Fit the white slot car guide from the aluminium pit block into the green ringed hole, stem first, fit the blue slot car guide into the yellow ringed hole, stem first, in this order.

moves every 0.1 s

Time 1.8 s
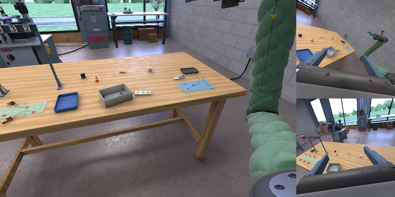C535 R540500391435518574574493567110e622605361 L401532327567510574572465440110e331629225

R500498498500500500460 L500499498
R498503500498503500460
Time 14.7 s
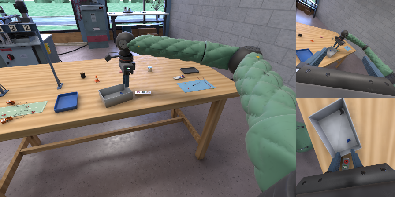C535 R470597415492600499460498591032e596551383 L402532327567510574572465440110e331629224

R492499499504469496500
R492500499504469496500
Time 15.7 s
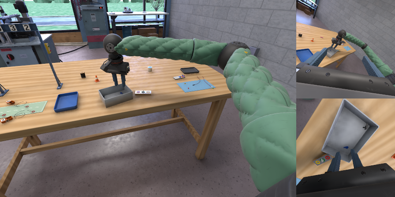C535 R462598415502600508403500525032e586548386 L402531327567510574572465440110e331629224

R501499499500498500500
R501499499
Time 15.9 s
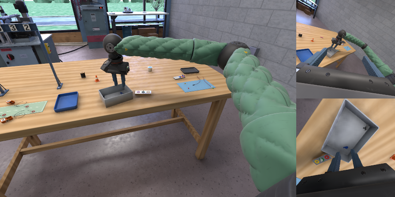C535 R462597415502600509402500522032e586548386 L402531327567510574572465440110e331629224

hold
hold
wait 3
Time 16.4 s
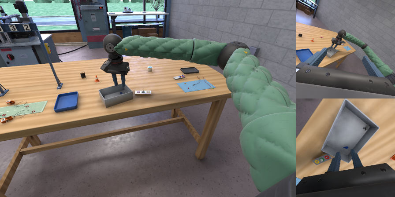C535 R462598415502600509403500522032e586548386 L402531327567510574572465440110e331629224

R501504499
R501509499
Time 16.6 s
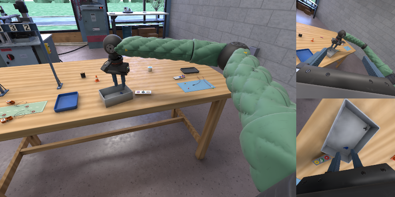C535 R462599415502600508403500522032e586548386 L402531327567510574572465440110e331629224

R501515499
R500518500500501500500
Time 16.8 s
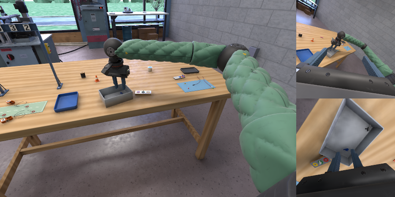C535 R462603415502600508403500523032e586550386 L402531327567510574572465440110e331629224

R500519500
R500517499
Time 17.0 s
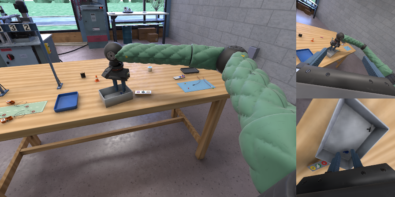C535 R462607415502600508403500523032e585552386 L402531327567510574572465440110e331629224

R501514499
R501509499
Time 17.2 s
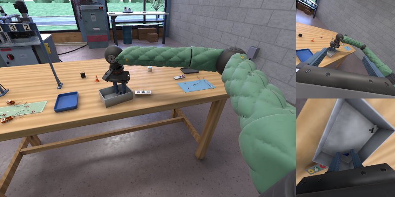C535 R462610415502600508403500523032e585553386 L402531327567510574572465440110e331629224

R501505499
R500503499
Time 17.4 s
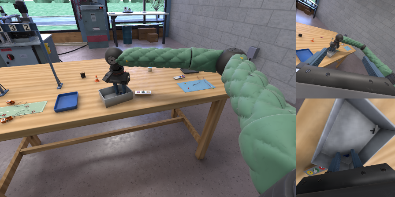C535 R462611415502600508403500523032e585554386 L402531327567510574572465440110e331629224

hold
hold
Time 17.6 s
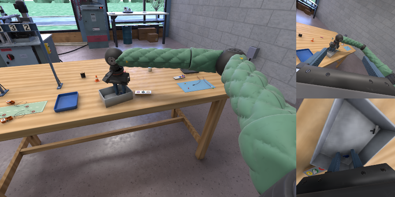C535 R462612415502600508403500523032e585554386 L402531327567510574572465440110e331629224

hold
R501498499500500500495
hold
R501499500
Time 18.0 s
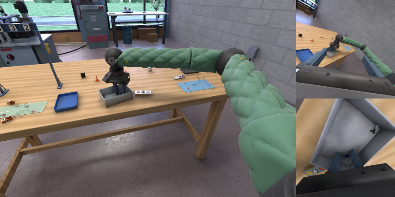C535 R462611415502600508403500523031e585554386 L402531327567510574572465440110e331629224

R501499500
R501499499500500500495
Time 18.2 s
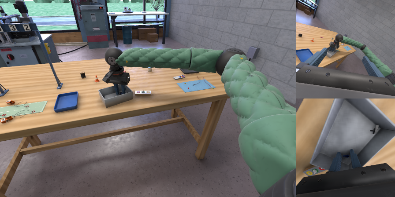C535 R462612415502600508403500523027e585554386 L402531327567510574572465440110e331629224

hold
R501498499500500500495
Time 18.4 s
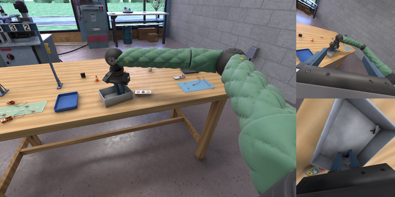C535 R462612415502600508403500523022e585554386 L402531327567510574572465440110e331629224

hold
R501499500501500500495
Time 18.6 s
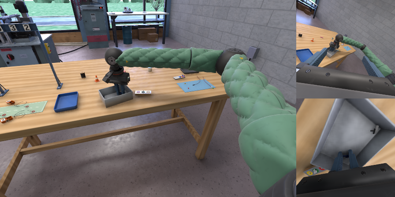C535 R462611415502600508403500523019e585554386 L402531327567510574572465440110e331629224

hold
R501499499500500500495
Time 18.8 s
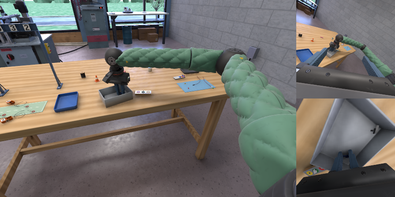C535 R462612415502600509403500523019e585554386 L402531327567510574572465440110e331629224

hold
hold
R500487499499502501500
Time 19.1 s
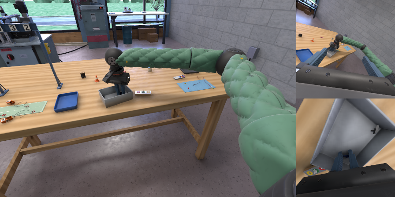C535 R462611415502600508403500524019e585554386 L402531327567510574572465440110e331629224

R501475499498504501500
R504464499497506501500
